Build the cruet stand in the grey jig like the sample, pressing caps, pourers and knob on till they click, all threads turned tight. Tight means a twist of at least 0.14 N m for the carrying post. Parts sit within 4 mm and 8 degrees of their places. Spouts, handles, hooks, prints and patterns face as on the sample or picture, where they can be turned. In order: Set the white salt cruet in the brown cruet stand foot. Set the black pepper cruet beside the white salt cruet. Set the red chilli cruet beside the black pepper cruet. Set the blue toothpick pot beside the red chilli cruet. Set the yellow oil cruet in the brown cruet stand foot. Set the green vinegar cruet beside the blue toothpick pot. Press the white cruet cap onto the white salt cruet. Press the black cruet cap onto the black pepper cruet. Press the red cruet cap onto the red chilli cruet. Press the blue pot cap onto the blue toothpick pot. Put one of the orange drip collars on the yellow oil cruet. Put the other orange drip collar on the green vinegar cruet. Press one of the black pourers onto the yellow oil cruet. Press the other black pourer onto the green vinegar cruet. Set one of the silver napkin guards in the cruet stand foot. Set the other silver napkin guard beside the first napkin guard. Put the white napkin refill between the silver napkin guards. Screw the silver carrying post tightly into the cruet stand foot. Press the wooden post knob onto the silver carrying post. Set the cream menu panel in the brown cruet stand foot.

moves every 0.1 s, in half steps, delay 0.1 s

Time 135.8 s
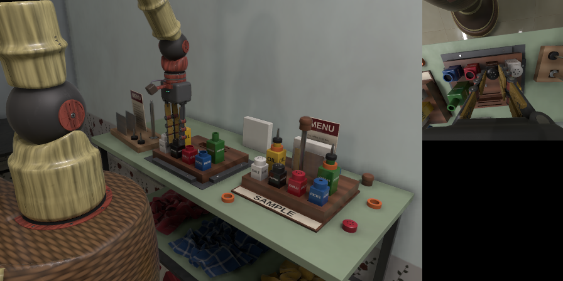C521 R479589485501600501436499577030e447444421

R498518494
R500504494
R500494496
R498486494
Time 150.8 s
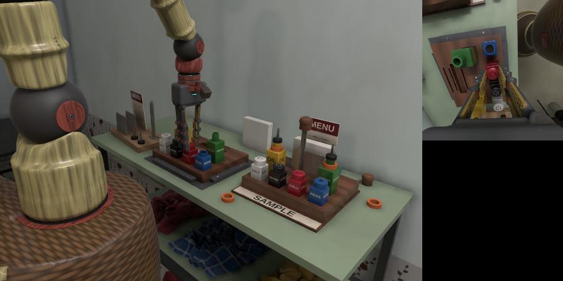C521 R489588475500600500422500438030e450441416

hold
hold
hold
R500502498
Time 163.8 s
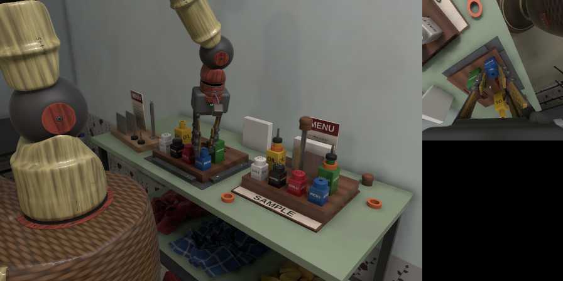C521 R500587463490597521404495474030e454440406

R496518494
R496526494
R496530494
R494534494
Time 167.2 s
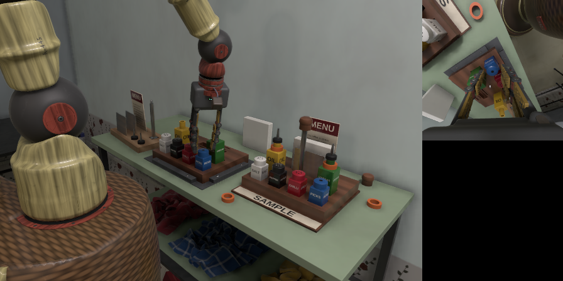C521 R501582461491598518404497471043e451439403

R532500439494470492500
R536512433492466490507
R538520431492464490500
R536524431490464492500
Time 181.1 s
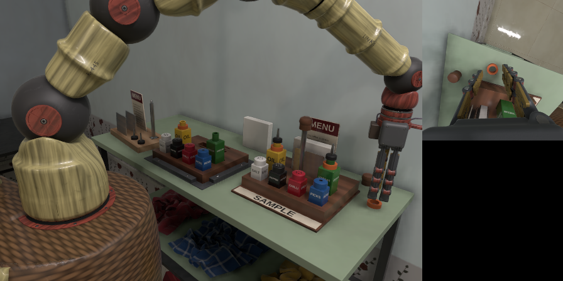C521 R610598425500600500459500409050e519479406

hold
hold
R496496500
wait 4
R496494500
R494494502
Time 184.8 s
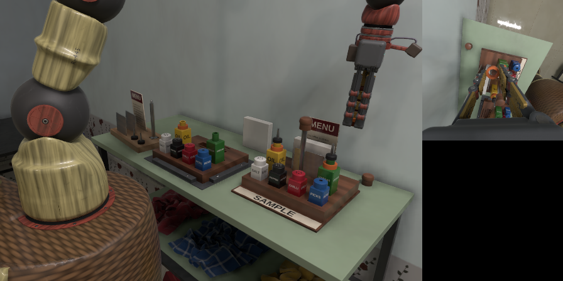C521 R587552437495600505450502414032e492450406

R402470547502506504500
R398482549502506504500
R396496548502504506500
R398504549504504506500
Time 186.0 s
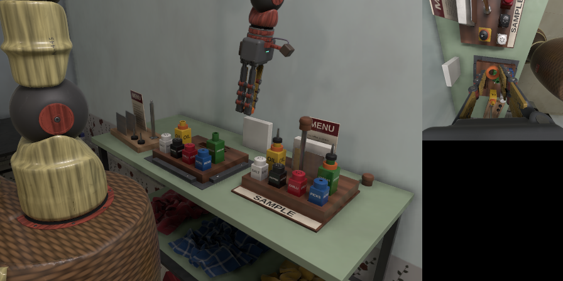C521 R528557466490599510440501420032e460438408

R423548535502504504500
R439542528504504502500
R459532517
R478520509502502502500
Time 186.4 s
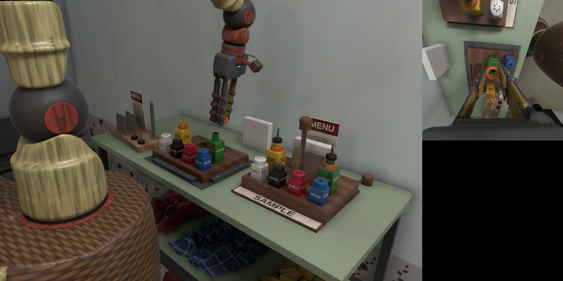C521 R512568474487599511438501422032e456439410

R490510502
R498502500
hold
hold
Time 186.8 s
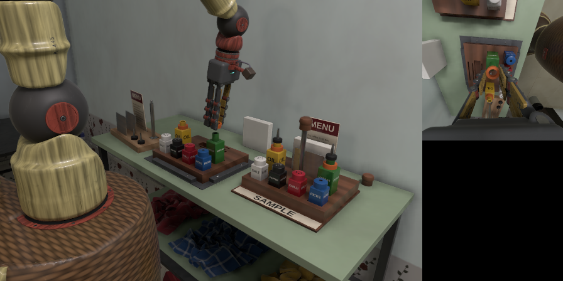C521 R509571476487598511437500422032e457440411

hold
R500498498
R502498498
R502500496
hold
R500498498
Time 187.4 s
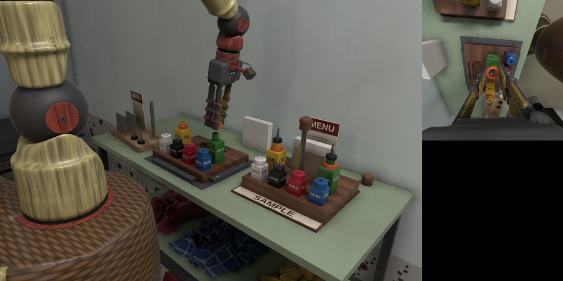C521 R509571476487598511437500422032e457440411

hold
hold
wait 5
R500510498
R500522496
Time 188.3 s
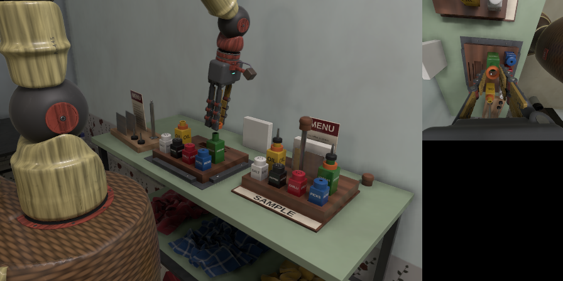C521 R509571476487598511437501422032e457440411

R500524496
R498516498
R494508500
R492502502
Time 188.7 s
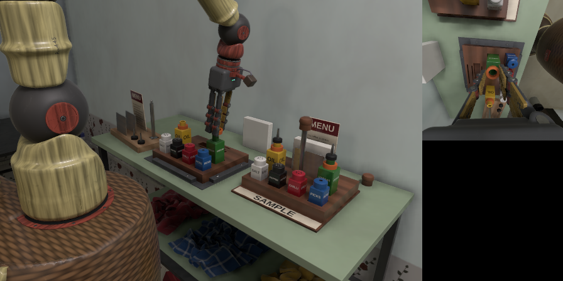C521 R510576476487598511437500422032e459441413

R496502502498500498500
R498504500
R500504498
hold
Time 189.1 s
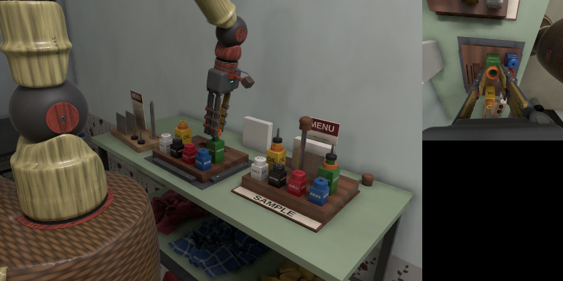C521 R509577476487599510437500422032e459442414

hold
R498496498500500498500
hold
hold
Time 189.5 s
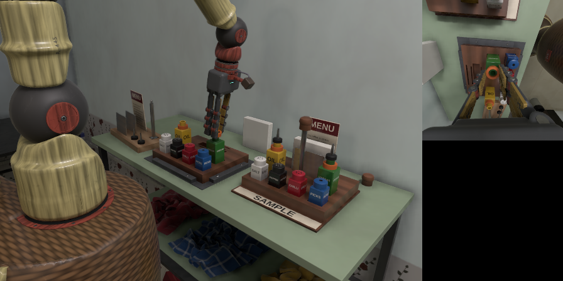C521 R509578476488599510437500422032e459442414

R498502498492500492500
R498506500487500484500
R496512502487500482500
R496514500490500486500
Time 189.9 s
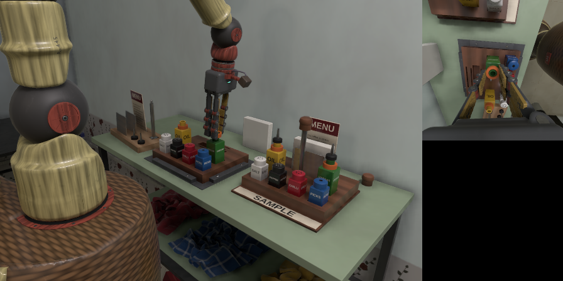C521 R509579476494600505437500422032e458442415

R498514498494500494500
R498510498
R500504498
hold
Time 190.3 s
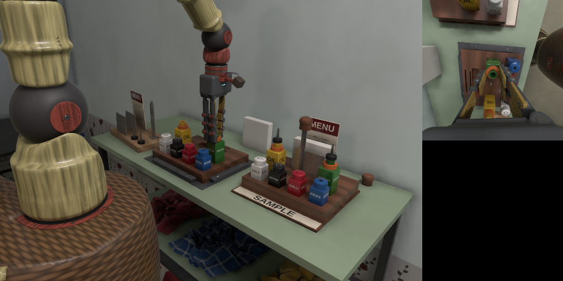C521 R508582477500600500437500422032e457443418

hold
hold
R500498498
R500498498500500500513
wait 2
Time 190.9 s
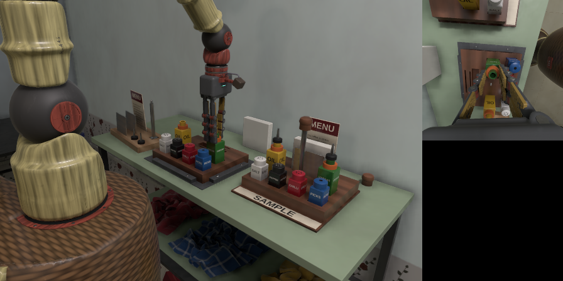C521 R508582477500600500437500422032e457443418

hold
hold
hold
hold
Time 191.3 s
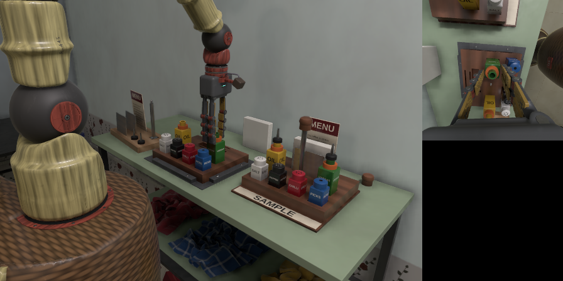C521 R508582477500600500437500422045e457443418

hold
R500482498
R496466500
R478456511
R455458522
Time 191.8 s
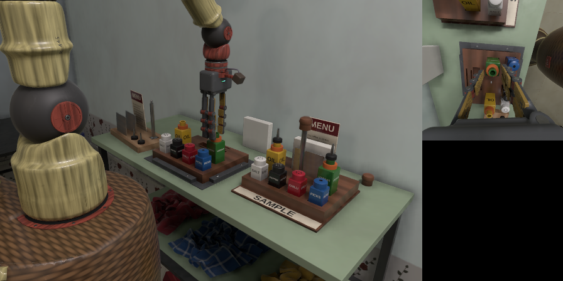C521 R508578477500600501437500422045e456441416

R433468538
R420478547500500500496
R414488551
R414492551
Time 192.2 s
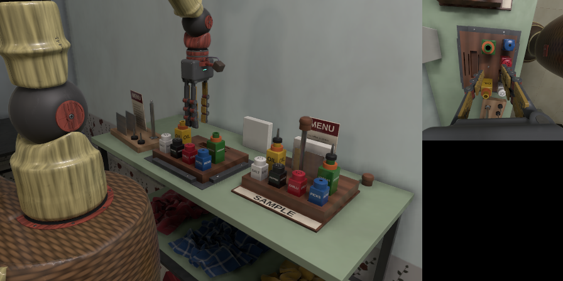C521 R493572486501600500437501422045e449439415

R414496551
R416500551
R414506549500500502500
R414510549
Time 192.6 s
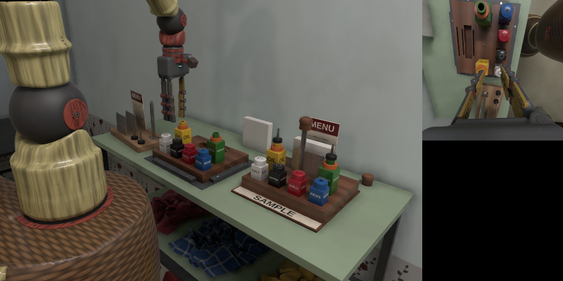C521 R472573499501600500437500422041e443440421

R416514549
R418518549
R418528547
R422536543
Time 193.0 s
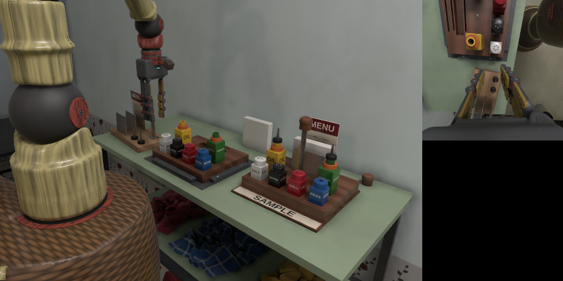C521 R456576509501600500437500422041e440442427

R439542534
R457544527
R476538513
R490526504
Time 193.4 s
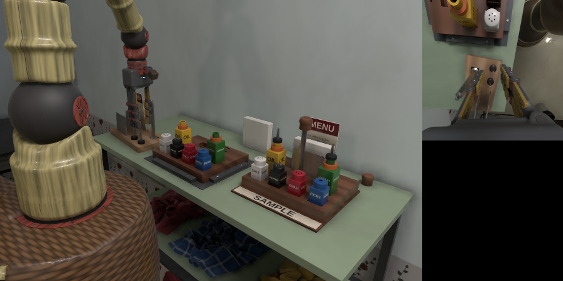C521 R443586517500600499437500422041e436447438

R498512498
hold
R502498498
hold
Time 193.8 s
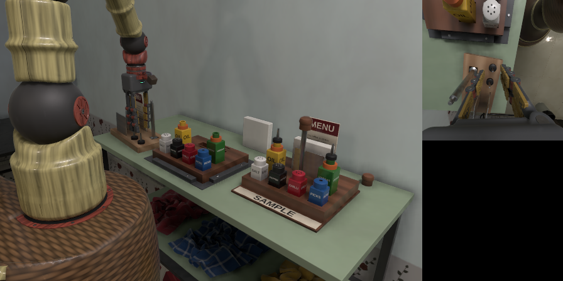C521 R443588517500600500437500422041e436448439

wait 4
R500496496
hold
R500496496
hold
hold
R498516498
R496536500
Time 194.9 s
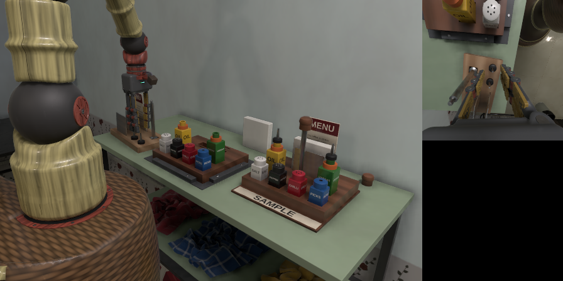C521 R443588516500600500437500422041e436448439

R496548498
R498548498502500500478
R500538496
R500522496
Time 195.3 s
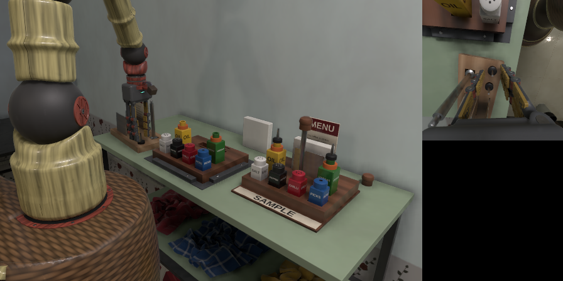C521 R442598517500600500437500422041e436452445

R500508496
R500500496
hold
hold
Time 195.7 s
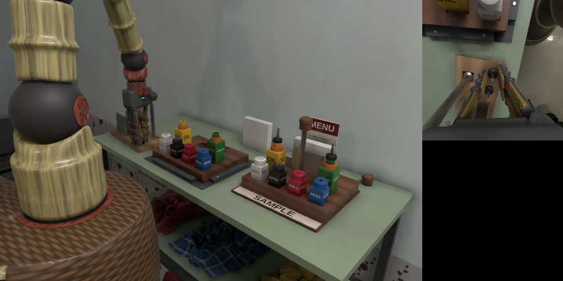C521 R442602517500600501437501422025e436454446

hold
R500492498500500500491
R500486498
R500476498
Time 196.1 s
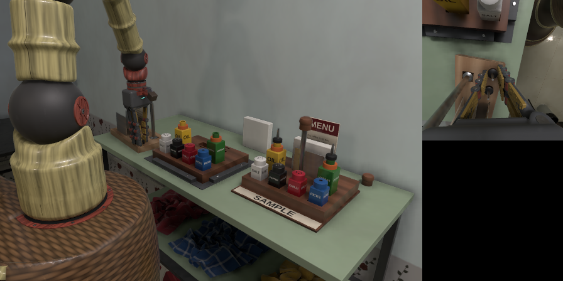C521 R442601517500600501437501422024e436454446

R504466496
R522454491500494500500
R543444483500490500500
R561436478500488500500
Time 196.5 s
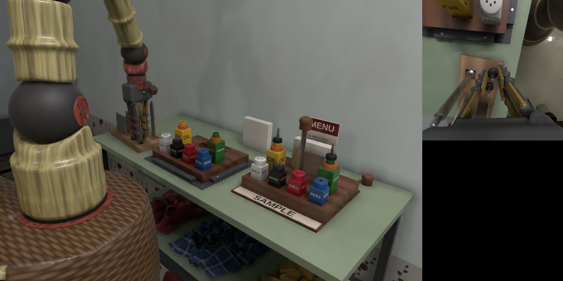C521 R444595516500600501438501421024e437451442

R571434476500486500500
R575434475500486500500
R577436473498486500500
R579440473498484498500
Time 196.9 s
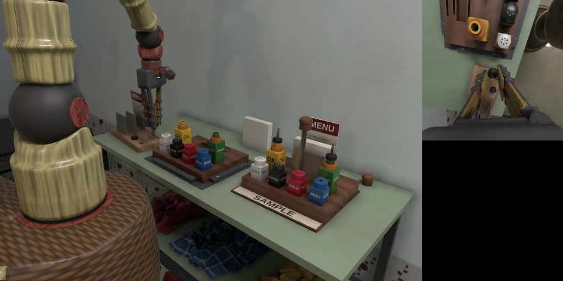C521 R458582512499600502446501416024e441445432

R579442475500484498500
R573452474500488498500
R563464478500490498500
R545482484498492498500
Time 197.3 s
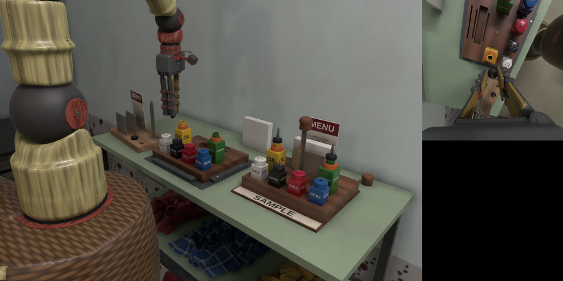C521 R475570506499600502455501411024e445441425

R526494491
R512502494500498500500
R504498496500498500500
hold
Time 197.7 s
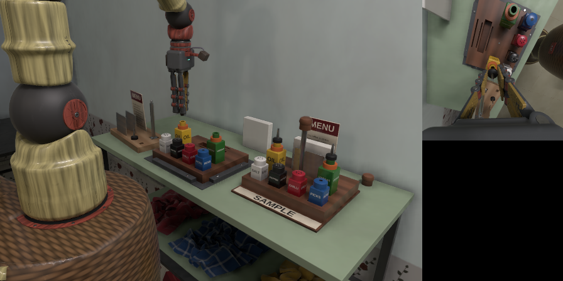C521 R481569504500600501459501409024e447441424

hold
hold
hold
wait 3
R500508496
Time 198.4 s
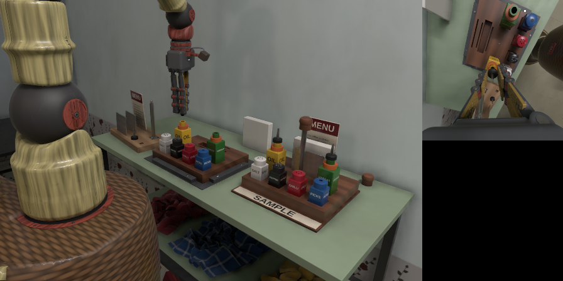C521 R481569504500600500459500409024e447441424

R502518496
R502520498
R502514500
R500512498
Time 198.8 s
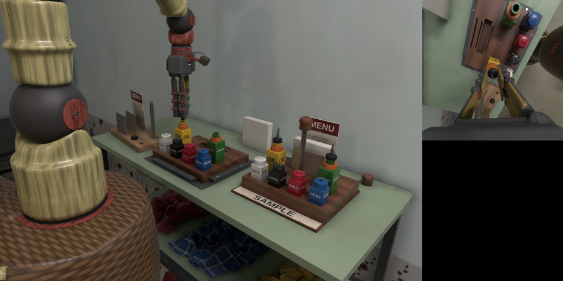C521 R482572504500600500459500409024e448442425

R500510496
R500504496
hold
hold
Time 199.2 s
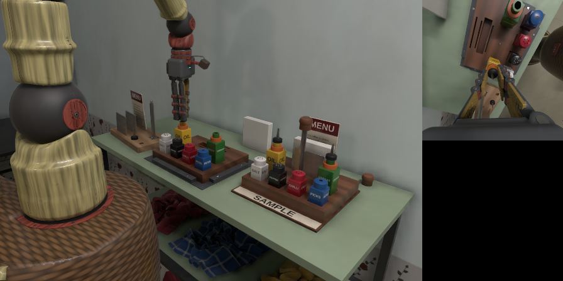C521 R482575504500600501459500409024e448442427

R500512496
R500526496
R500530496
R500532494
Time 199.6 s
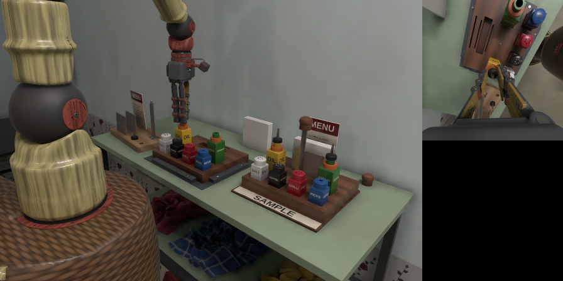C521 R482577504500600501459501409024e449443428

R500538494
R500542494
hold
hold
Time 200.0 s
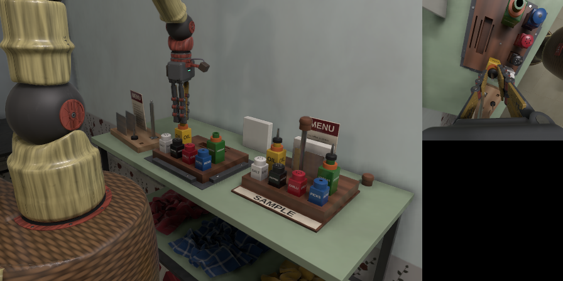C521 R482577504500600502459501409024e449444429

R500522494
R500504496
R500492496
R500486494
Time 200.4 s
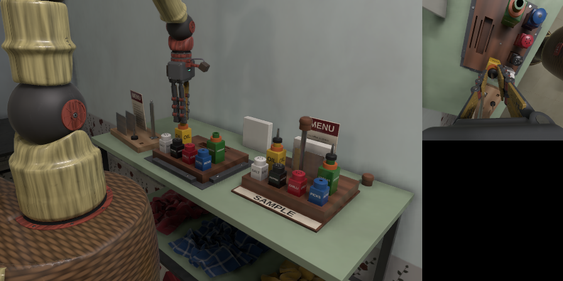C521 R482576505500600501459501409024e449443428

R498484492
hold
hold
R502496498500500500500
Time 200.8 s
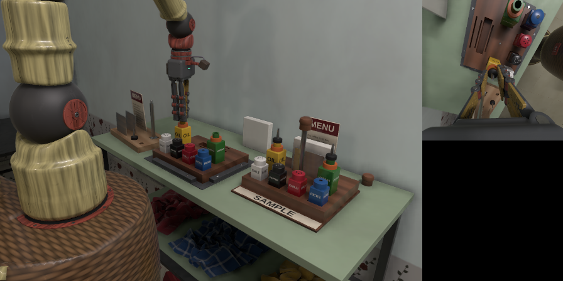C521 R481575504500600501459501409024e448442426

R502496498
hold
hold
R500500498
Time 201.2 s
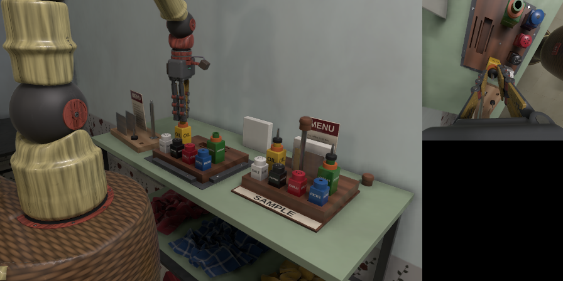C521 R482575504499600501459501409024e448442427

R500504498
R500506498
R500502498500500500513
hold
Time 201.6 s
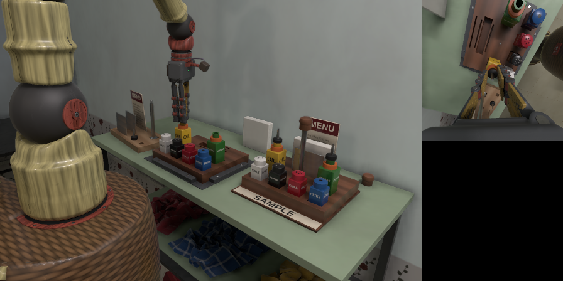C521 R482576504500600501459501409024e449443427

hold
hold
R500498496
hold
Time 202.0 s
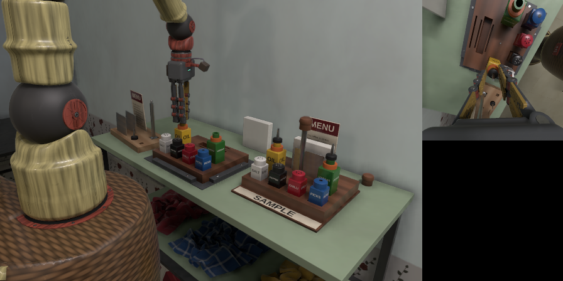C521 R481576504500600501459501409035e449443427

hold
hold
R500480498
R500460498
R494436496
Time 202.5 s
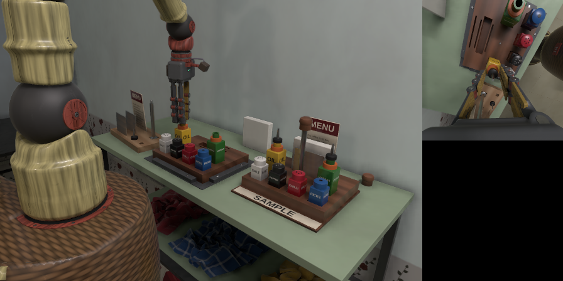C521 R481576504500600501459500409037e448443427

R480426491
R452428490
R424446491500500500504
R408474501
